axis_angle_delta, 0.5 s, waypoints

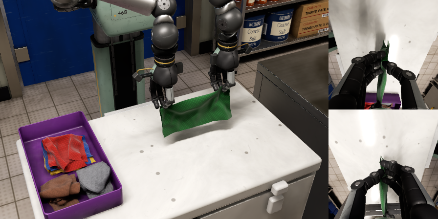R 567 -88 1032, -1 0 -100, -100 0 1, 0, tips 0 -6 143, 23 3 145, 0 12 147, -23 3 145. L 571 122 1034, 0 1 -100, 100 -1 0, 0, tips 0 6 143, 23 -4 145, 0 -11 147, -23 -5 144. Base. Camera 1491 -527 1780, -72 34 -60, 43 90 0

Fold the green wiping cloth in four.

right position: -0.1 0.0 -1.0; rotation: -0.10 -0.99 0.01 0.7; thumb: 0.0 0.6 -0.3; index: 0.0 0.0 0.0; middle: 0.0 -0.9 -0.3; ring: 0.0 0.0 0.0
left position: -0.1 0.0 -1.1; rotation: 0.67 -0.74 -0.01 0.3; thumb: 0.0 -0.5 -0.2; index: 0.0 0.0 0.0; middle: 0.0 0.8 -0.3; ring: 0.0 0.0 0.0
base: 0.0 0.0 0.0
